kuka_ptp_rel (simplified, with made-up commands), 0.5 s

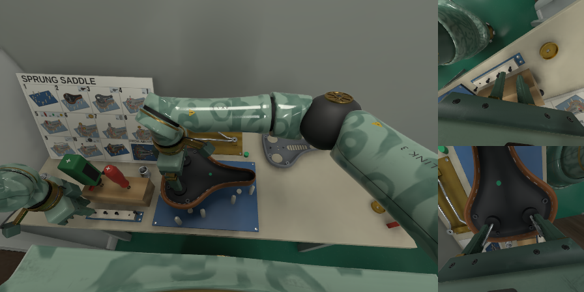R joints 77 -9 -93 83 -140 106 -32, 354 125 146, -1 0 -100, -100 -1 1, 95. L joints 106 93 -148 126 72 -54 13, 257 397 59, 10 -10 -99, 70 71 0, 24. Torso joints 379. Base. Camera 123 6 615, 56 3 -83, 6 -100 0

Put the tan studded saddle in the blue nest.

R: PTP_REL {A1 -2.31, A2 -1.75, A3 -1.44, A4 -3.85, A5 -0.63, A6 -2.57, A7 -0.21}
R: GRIP(84.0)
L: PTP_REL {A1 0.00, A2 0.08, A3 0.00, A4 -0.09, A5 0.07, A6 0.09, A7 -0.23}
